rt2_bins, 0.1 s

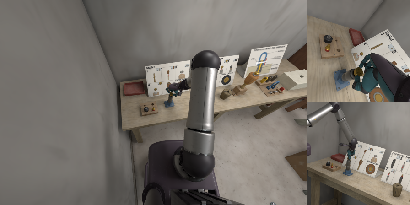R 597 7 155, 2 0 -100, 56 83 1, 15, tips 18 26 107, 17 66 107, 6 45 63, -10 43 56, -22 42 51. Camera 13 154 945, 53 0 -85, 1 -100 0

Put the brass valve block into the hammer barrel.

0 128 128 126 128 128 128 255 128 128 128 128 128 128 128 128 128 128 128 128 128 128 128
